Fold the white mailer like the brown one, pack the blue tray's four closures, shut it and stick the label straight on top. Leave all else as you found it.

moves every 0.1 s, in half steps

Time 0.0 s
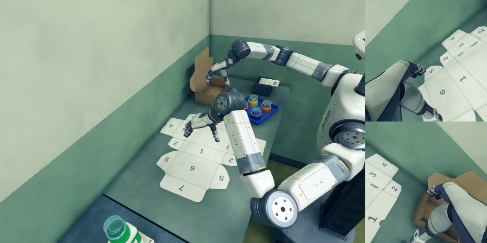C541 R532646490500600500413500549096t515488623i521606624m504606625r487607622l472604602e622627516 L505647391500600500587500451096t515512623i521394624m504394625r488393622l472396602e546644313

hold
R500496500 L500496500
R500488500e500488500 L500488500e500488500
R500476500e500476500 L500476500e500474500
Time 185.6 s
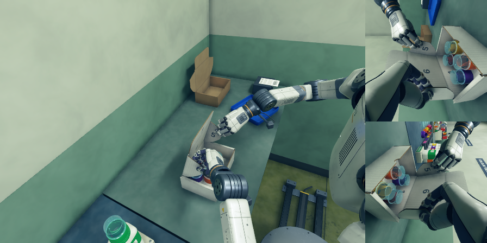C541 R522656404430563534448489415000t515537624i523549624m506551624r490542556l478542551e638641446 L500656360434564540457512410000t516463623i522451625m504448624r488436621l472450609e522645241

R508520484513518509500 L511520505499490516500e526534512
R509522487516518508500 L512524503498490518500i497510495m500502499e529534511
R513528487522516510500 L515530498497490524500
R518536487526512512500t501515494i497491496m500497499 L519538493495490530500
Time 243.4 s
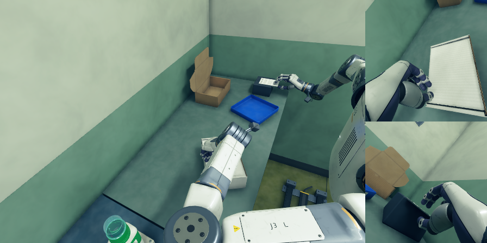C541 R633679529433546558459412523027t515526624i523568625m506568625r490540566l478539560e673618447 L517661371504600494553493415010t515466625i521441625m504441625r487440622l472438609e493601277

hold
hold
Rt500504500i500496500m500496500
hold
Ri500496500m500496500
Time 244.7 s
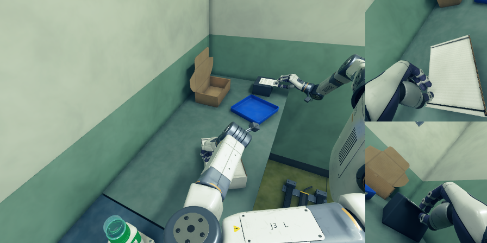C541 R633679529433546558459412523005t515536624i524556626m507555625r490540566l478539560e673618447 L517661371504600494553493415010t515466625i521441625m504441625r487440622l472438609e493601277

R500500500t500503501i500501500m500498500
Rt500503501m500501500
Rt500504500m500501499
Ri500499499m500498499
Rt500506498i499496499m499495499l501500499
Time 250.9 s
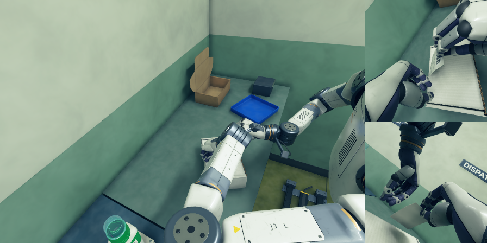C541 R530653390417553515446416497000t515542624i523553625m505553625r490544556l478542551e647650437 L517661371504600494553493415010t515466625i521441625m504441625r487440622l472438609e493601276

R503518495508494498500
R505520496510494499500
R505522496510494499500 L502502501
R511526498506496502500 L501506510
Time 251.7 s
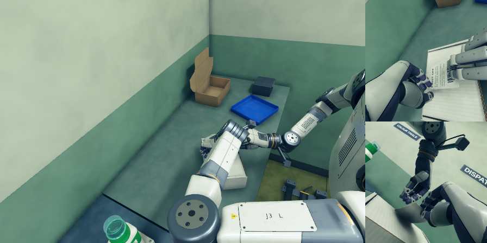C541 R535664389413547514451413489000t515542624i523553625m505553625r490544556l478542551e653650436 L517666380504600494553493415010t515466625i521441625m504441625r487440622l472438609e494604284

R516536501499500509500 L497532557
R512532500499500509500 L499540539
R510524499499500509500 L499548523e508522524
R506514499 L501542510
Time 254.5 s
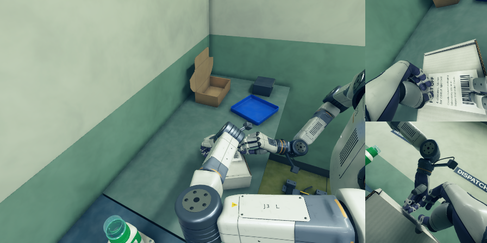C541 R544670389410541514457410489016t515531624i524562625m507563625r490540566l479539560e660648435 L517675388503600496552495415010t515466624i521440625m504441625r487440622l472438609e496610294

hold
hold
hold
R514504504500500496500
R532506506499500490500
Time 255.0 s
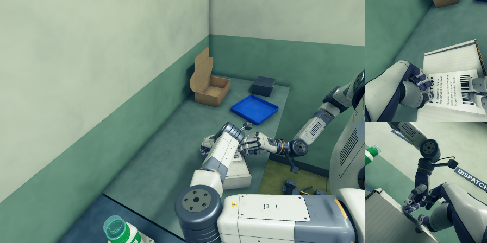C541 R545670389410542514456411489016t515531624i524562625m507563625r490540566l478539560e661647435 L517675388504600496552495415010t515466624i521440625m504441625r487440622l472438609e496610294

R547514509499500483500
R550526508498500477500 Lm500493502
R533546507496502473500 Li500492503
R510558506493506474500
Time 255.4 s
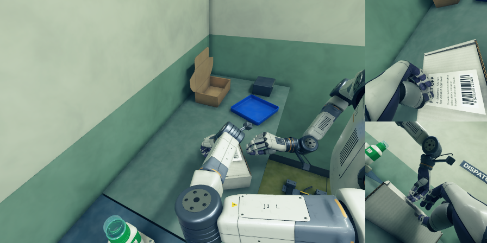C541 R555676390418555514444418491016t515531624i524562625m507563625r490540566l478539560e667641437 L517675388503600496553495415011t515466624i521441626m504439626r487440622l472438609e496610293

R494558506491506477500e492514495
R488546504494504484500e487514494 Li500491502
R486530503496502491500e489512495 Lm500497502
R487518501499502494500
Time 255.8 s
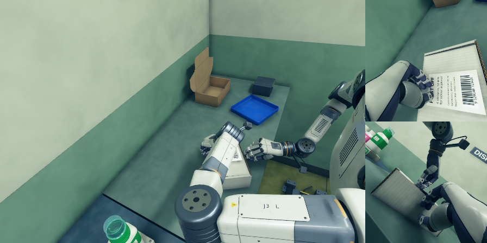C541 R554686391425565514434425496016t515531624i524562625m507563625r490540566l478539560e665643436 L517675388504600496552495415011t515466624i521442626m504438626r487440622l472438609e496610293

R490508501 L504516498496498500500i500490501m500498501
L515516498496496500500
L526516500m500499501
Rm500500501 L536514499m500500501
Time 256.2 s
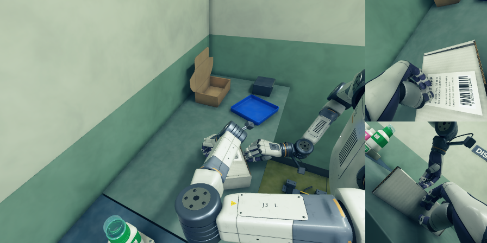C541 R553687391426566514433426497016t515531624i524562625m506561624r490540566l478539560e664644436 L518675388502600495554495416013t515466624i520438626m504437626r487440622l472438609e496611295

Rm500501501 L545516500i501495501
R496504502 L553516503m501504500
Rm500505502 L560518503i500501500m502508499
Ri500503501m500507503 L564520503i500506499m504512498
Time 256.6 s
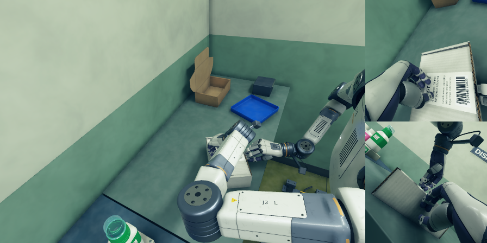C541 R554686391425565514434425497013t515531624i523560625m506557623r490540566l478539560e665644436 L525674389501600495556496417018t515466625i521433627m501432627r487440622l472438609e497612298

Ri500504501m500508504 L562518504i500507499m504512498e510512525
Rm501509504 L569520504i500506499m506516497e511510528
Ri501504501m501510504 L564520503m505518495e511516524
Rm501510503 L552520500t504502501m500502499e510518518
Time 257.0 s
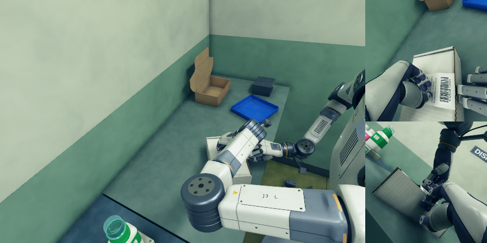C541 R554687391425565514434425497015t515531624i523562625m506561625r490540566l478539560e665644436 L535675389502600495555495416007t514465624i520441625m505445625r487440622l472438609e499613303

L542516501t502501500m499496500
Ri500499500 L533512500
Rm501507502 L523510498i501498501m499497501
L511510498t499500500i501497501m500497501
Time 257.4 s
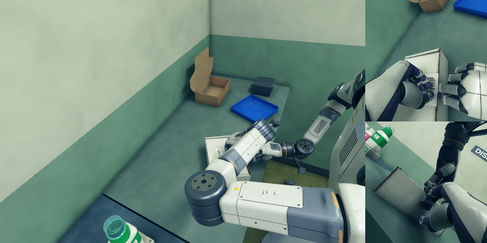C541 R554687391426565514434425497016t515531624i524563626m506562626r490540566l479539560e665644436 L542676390503600495554494416008t516466624i521443625m504442625r487440622l472438609e501615307

hold
Li501496501
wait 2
Li500496501m499498501
Rm500506501 Li500495501
R497500501t500492500i500508500m500514501 Li500495502m499497502
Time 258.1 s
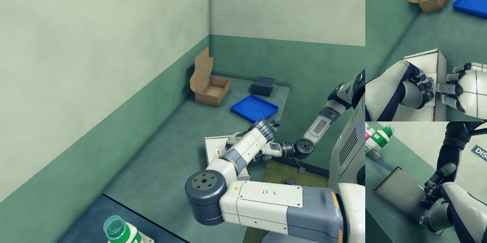C541 R553687391426566514433425497017t515531624i524562626m507563626r490540566l479539560e665644436 L543676390503600495554494416009t515466624i521442625m504441625r487440622l472438609e501615307

R505496503t500481500i500519500m499528499
R512488510m499530498 Lm500497502
R512480522496498500500i500512500m499525498 Li501495502
R506474535492494497500i500507500m500517499
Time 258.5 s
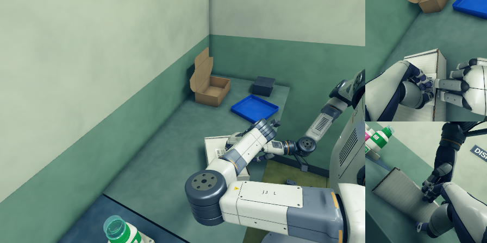C541 R556685393426566513433426497055t515513624i524580626m506587624r490540566l479539560e666641438 L543676390503600495554494416010t515466624i521441626m504440625r487440622l472438609e501615307

R497474541490492496500i500502500m500510500
R494474543489492495500i500500499m500494501 Li500495501
R490474546488494497500m501486502 Lm500498501
R483478541489494498500i500499500m501487501 Li500494501
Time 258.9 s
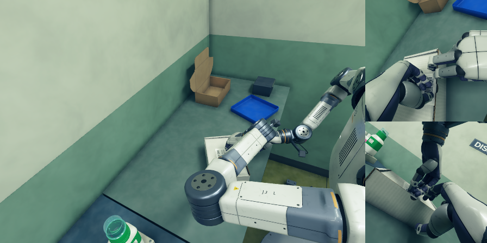C541 R555679401427569504431427499058t515512624i524582625m506589625r490540566l479539560e667630444 L543676390503600495554494416010t515466624i521441625m504441625r487440622l472438609e501615307

R470488533494496498500m500492500 Lm501498501
R463502524m500497500
R469520516
R480530509 Lm500498502
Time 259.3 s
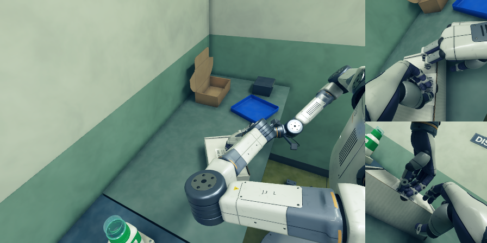C541 R549679406428569501431428500054t515512624i524581626m506582625r490540566l479539560e665630445 L543676390503600495554494416010t515466624i521441625m505441625r487440622l472438609e501615307

R491528504
R498520503 L497510498
L490510496i501494501
L481510497
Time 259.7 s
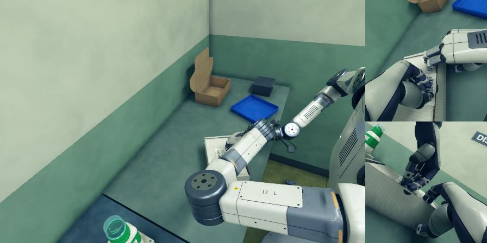C541 R548683407427569501431427500056t515512624i524582626m507583625r490540566l479539560e664633444 L542676390503600495554494416010t515466624i521441625m505441625r487440622l472438609e501615307

L472510496m499497502
Ri500498500m499498500 L471510498
Rm499497500 L481510497m499495502
Li500495502m499494502
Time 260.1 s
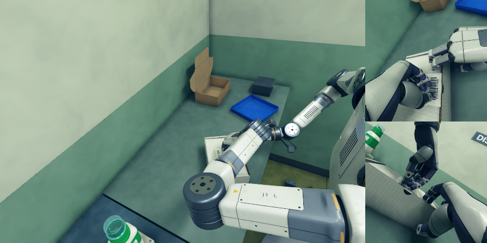C541 R548683407427569501431427500056t515512624i524583626m506583625r490540566l479539560e664633444 L539676390504600495553494416009t515466624i522440625m504443625r487440622l472438609e500615305

Ri500497500m500497500
Lm500494502
R499502502m500496499 L492508497i499495502
R502494501i499497499 L494496498m500495502
